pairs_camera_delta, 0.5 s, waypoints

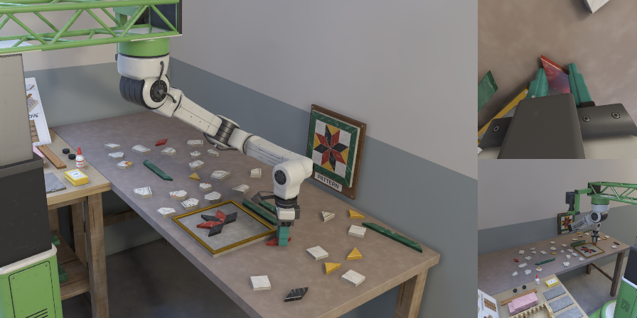R 136 250 1655, -5 92 40, 4 40 -92, 33. Base. Camera 897, 5 -92 -40

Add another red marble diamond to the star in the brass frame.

position x=-45 y=-63 z=+7 rotation rx=+0.0 ry=+0.0 rz=-0.2 grip=-33 | base forward=+0 left=+0 turn_left=+0.0
